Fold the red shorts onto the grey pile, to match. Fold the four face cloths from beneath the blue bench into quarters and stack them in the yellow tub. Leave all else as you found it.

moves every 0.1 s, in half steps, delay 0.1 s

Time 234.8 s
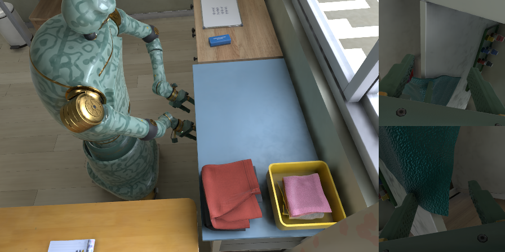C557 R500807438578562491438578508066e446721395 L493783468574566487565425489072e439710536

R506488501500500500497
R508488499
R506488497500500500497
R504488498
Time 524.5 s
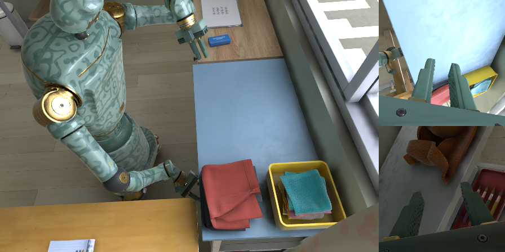C557 R506793349579547460438556445050e425715339 L508673446539585464586452481020e486672521

R498500500585550457492
R498500500579548458500
R498498500551532472492
R498500502520512489500
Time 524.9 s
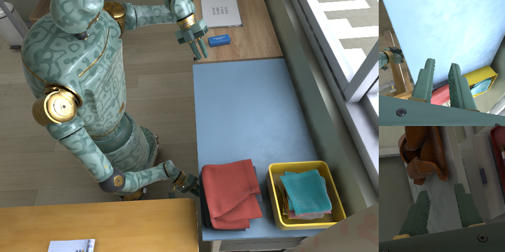C557 R507793349579547460453588511034e419719340 L508673446539585464586452481020e486672521

R500498500
hold
R500498500495496503522
R500498500465478518500e518488496
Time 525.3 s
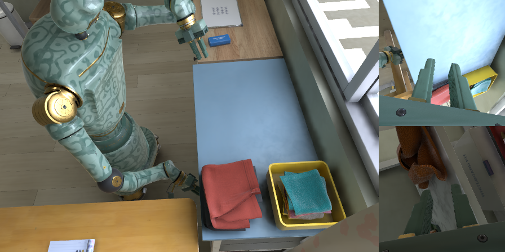C557 R506793349578547460458588522026e418719340 L508673446539585464586452481020e486672521

R500498500434460533500
R502498500417452543500
R500498500416450545500
R502496500415448543500e531478493
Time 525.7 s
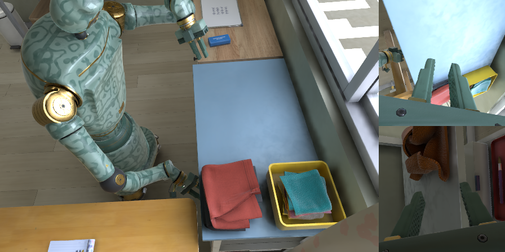C557 R506793349579547460442578477048e422717339 L508673446539585464586452481020e485672520

R500498498413448544500
R502498500413450544500
R500498500419454542500
R500496500449470528500
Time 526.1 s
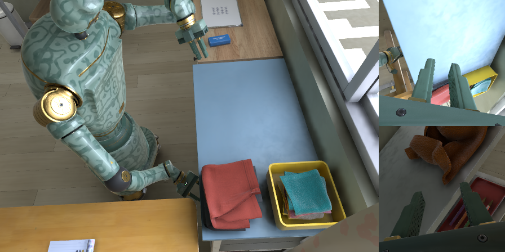C557 R506793349579547460445525421048e428713339 L508673446539585464586452481020e486672520

hold
hold
R500500500
R500500500500500500500
hold
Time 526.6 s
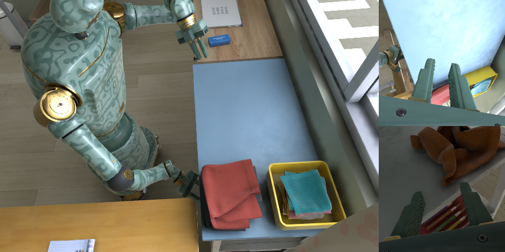C557 R507793349579547460455500411048e430711339 L508673446539585464586452481020e486672520

R500498498
R508498488e510492498
R518498478502500502500
R523496474503500503500
R521496473503500505500
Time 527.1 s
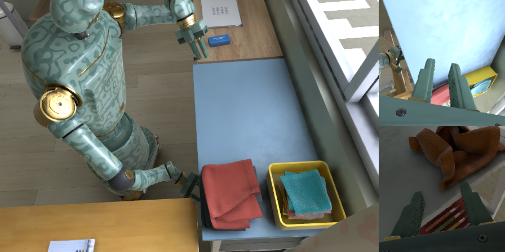C557 R508793347578548460455500411048e432710338 L508673446539585464586452481020e486672521

R523496472
R523498472501500504500
R524502478501500504500
R527506482503500503500
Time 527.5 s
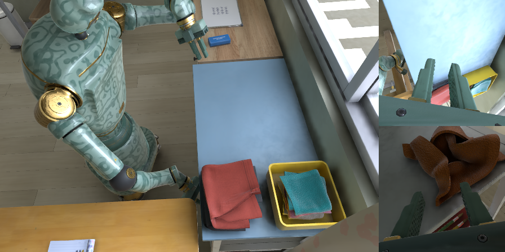C557 R513793341577551461455500411048e434708338 L508673446539585464586452481020e486672521

R530508485
R530508485500500502500
R528510486501502504500
R526510486
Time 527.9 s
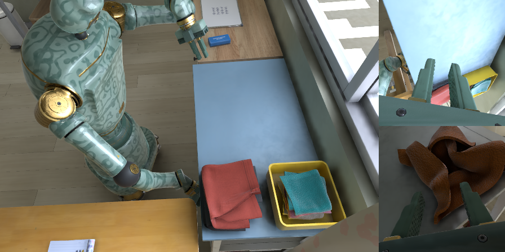C557 R519795338576553462455500411048e437708342 L508673446539585464586452481020e486672521

R517506492
hold
hold
hold
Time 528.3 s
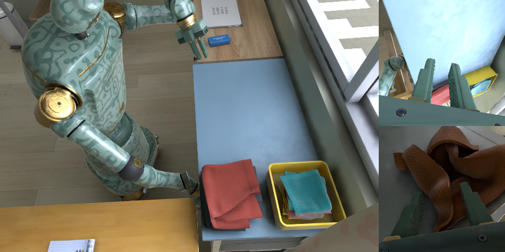C557 R523796336575554462454500411048e439709347 L508673446539585464586452481020e486672521

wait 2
R500498500500500500492
hold
R500498500500500500492
hold
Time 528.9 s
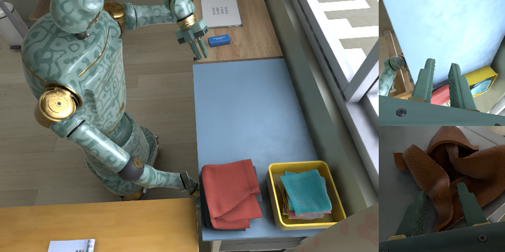C557 R523796336575554462454500411033e439709347 L508673446539585464586452481020e486672521

R500498500500500500492
hold
R498498500500500500492
R498500500
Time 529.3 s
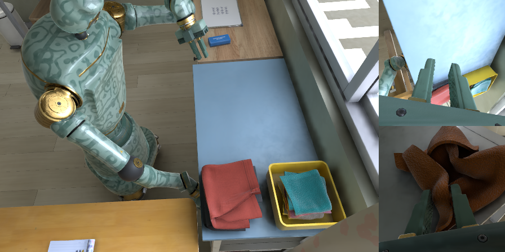C557 R523796336575554462454500411017e439709347 L508673446539585464586452481020e486672521

R500500500500500500492
hold
R498498500500500500496
hold
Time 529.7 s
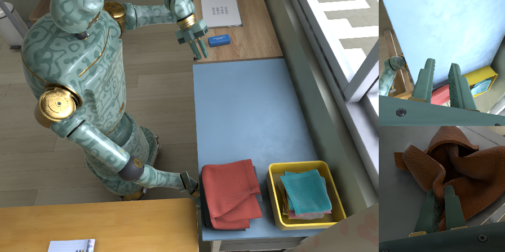C557 R523796336575554462454500411006e439709347 L508673446539585464586452481020e486672521

hold
hold
R500498500500500500497
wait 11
R498500500
hold
hold
hold
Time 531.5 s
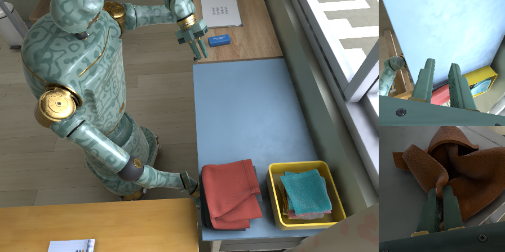C557 R523796336575554462455500411006e439709347 L508673446539585464586452481020e486672521

R493492506500498500500
R488486509
R486482509
R486480511500498500500
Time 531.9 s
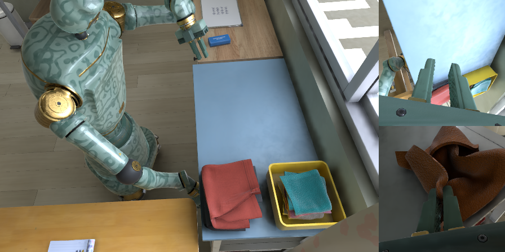C557 R521795337575554462455500411006e438708344 L508673446539585464586452481020e486672521

R488480513
R488482513500498500500
R487482513500498500500
R485480514e497486478
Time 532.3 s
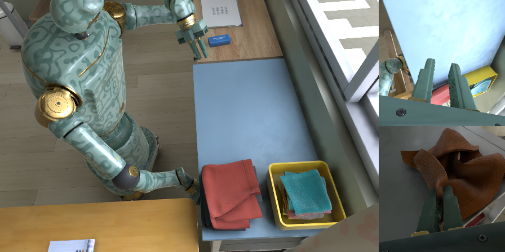C557 R518791340576554463457500410006e437705338 L508673446539585464586452481020e486672521

R478476521500498502500e496482472
R470472531503496503500e491482469
R465470534503496503500e487482468
R463470535501496504500
